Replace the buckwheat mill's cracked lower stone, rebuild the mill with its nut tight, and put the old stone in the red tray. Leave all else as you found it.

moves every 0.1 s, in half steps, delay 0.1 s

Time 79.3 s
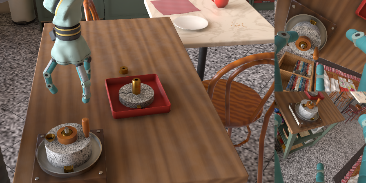C535 R411614347559539571577499437142t500418647i571541647m429541647e335647311 L459632443500600500540500592093t500559647i544475647m454473647e432578506

L537534651t500491500i489506500m510506500
L536534649t500491500i489506500m510506500
L537534651t500492500i490505500m511506500
L535536652t500489500i495503500m510505500
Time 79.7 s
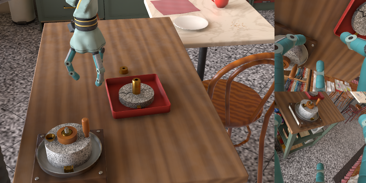C535 R411614347559539571577499437142t500418647i571541647m429541647e335647311 L466638469500600500540500592068t500548647i532482647m465480647e430584527

L536536654t500488500i496502500m506503500
L536536654t500488500m504502500
L538534653t500496499i494504498m507504498
L537534651t500488496i482510493m518511492
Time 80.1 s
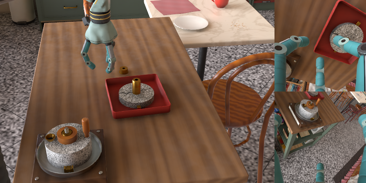C535 R411614347559539571577499437142t500418647i571541647m429541647e335647311 L472644495500600500540500592049t500535647i527484647m473484647e425592544

L537534651t500497500i501500500m499500500
L537534651i505497502
L536536649
L533540639
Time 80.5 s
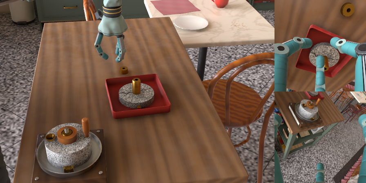C535 R411614347559539571577499437142t500418647i571541647m429541647e335647311 L479651520499600500540501592042t500531646i524486646m476486646e419599555

L528542619
L519546582
L508544545
L502532517
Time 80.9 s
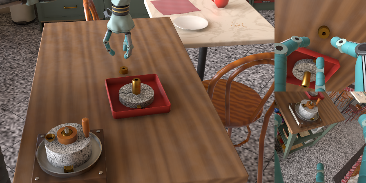C535 R411614347559539571577499437142t500418647i571541647m429541647e335647311 L484658539499600500540501592046t500531647i526485647m473485647e416605559

hold
hold
hold
hold
hold
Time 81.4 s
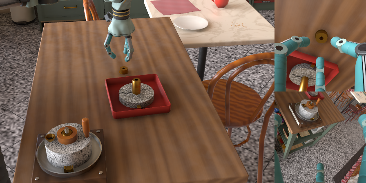C535 R411614347559539571577499437142t500418647i571541647m429541647e335647311 L484662540500600500540500592046t500531647i526485647m473485647e416607559

L497498499
L498498496
hold
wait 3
L503514501
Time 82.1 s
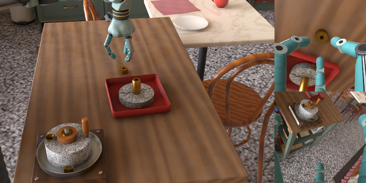C535 R411614347559539571577499437142t500418647i571541647m429541647e335647311 L484662540500600500540500592046t500531647i526485647m473485647e416607559

L505532502
L505556502
L503568501
L500562500
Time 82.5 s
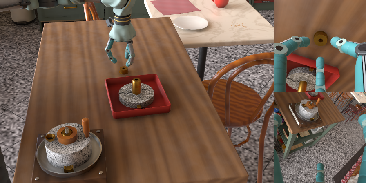C535 R411614347559539571577499437142t500418647i571541647m429541647e335647311 L485668540500600500540500592046t500531647i526485647m473485647e417610558

L498548501
L498528501
hold
hold
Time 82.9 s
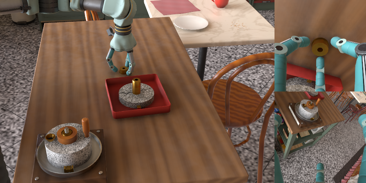C535 R411614347559539571577499437142t500418647i571541647m429541647e335647311 L485676540500600500540500592046t500531647i526485647m473485647e417615558

hold
Lt500496500i496502500m504502500
Lt500495500m505503500
Lt500495500i495503500
Lt500495500i495503500m505503500
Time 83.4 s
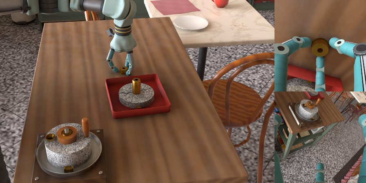C535 R411614347559539571577499437142t500418647i571541647m429541647e335647311 L485677540500600500540500592038t500527647i523486647m476487647e417615557

Lt500495500i495503500m505503500
Lt500495500i495503500m505503500
Lt500495500i499500500m505503500
Lt500498499i498501499m502501499
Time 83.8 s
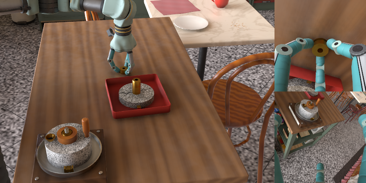C535 R411614347559539571577499437142t500418647i571541647m429541647e335647311 L485676540500600500540500592028t500522647i520489647m481489647e417615558

Lt500492497i490506495m510506495
Lt500488494i483510491m516509491
Lt500488494i483510491
L497494499
L497478499
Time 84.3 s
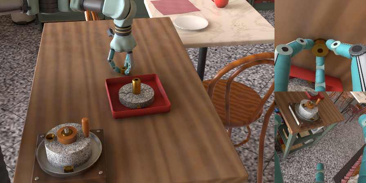C535 R411614347558539571577499437142t500418647i571541647m429541647e335647311 L485677540500600500540500592026t500521646i518489646m482490646e417615557

L496456495i485510492
L491430476500496500500
L481414447500490500500
L471416407500484500500t500487495i482511491m517510491
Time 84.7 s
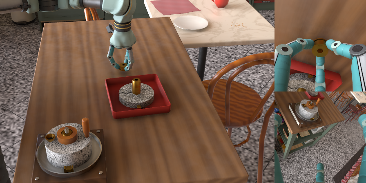C535 R411614347558539571577499437142t500418647i571541647m429541647e335647311 L485671539500600500540500592026t500521646i518489646m482490646e417612558

L463428376500478500500t500485493i480512489m519511489
L458442356500476500500t500483492i479513487m521512487
L457446350500474500500i479512488
L456448348498474501500m521511488
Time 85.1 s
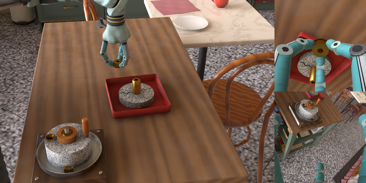C535 R411614347559539571577499437142t500418647i571541647m429541647e335647311 L480658520501600500529500596025t500521646i518490646m482490646e419605555

L456448348498474501500
L454448349498474501500
L454448349498474501500
L454448349500474500500
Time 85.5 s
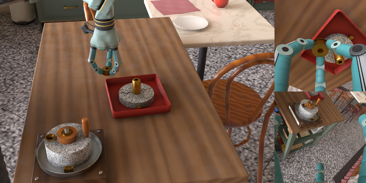C535 R411614347559539571577499437142t500418647i571541647m429541647e335647311 L473650494500600500514500599025t500521646i518490646m483490646e425596545

L455448351500474500500
L455448351500474500500
L455448351498474501500
L454446349498474501500
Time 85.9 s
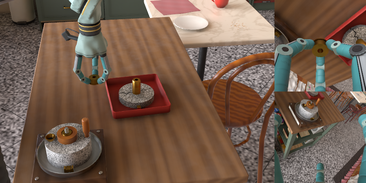C535 R411614347559539571577499437142t500418647i571541647m429541647e335647311 L466642468501600501499499600025t500521646i518490646m483490646e430586528

L455448351498474501500
L454452349498474501500
L457466354500474500500
L463508376500478500500
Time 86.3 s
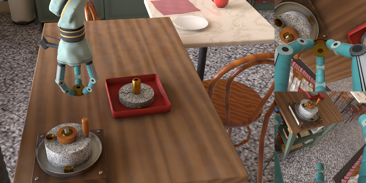C535 R411614347559539571577499437142t500418647i571541647m429541647e335647311 L459633441500600500483500599025t500521646i518490646m483490646e431576506

L470550406499482498500
L483570446i480513488
L491564477
L496538495
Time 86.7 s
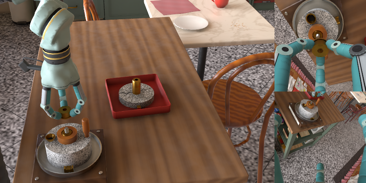C535 R411614347559539571577499437142t500418647i571541647m429541647e335647311 L454639423500600501472499596025t500521646i518490646m483490646e431577490

L496516502
hold
hold
hold
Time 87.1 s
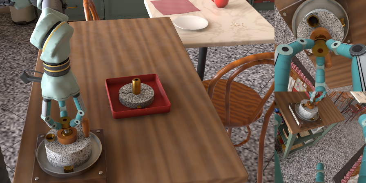C535 R411614347559539571577499437142t500418647i571541647m429541647e335647311 L453644422500600500472500596025t500521646i518490646m483490646e432580489

hold
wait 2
L498498505
hold
hold
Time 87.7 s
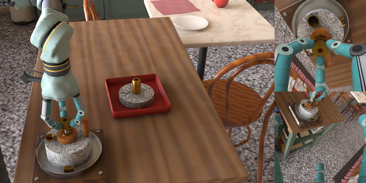C535 R411614347559539571577499437142t500418647i571541647m429541647e335647311 L453644422500600500472500596025t500521646i518490646m483490646e432580489

hold
L497504504
L499514503
L499520503
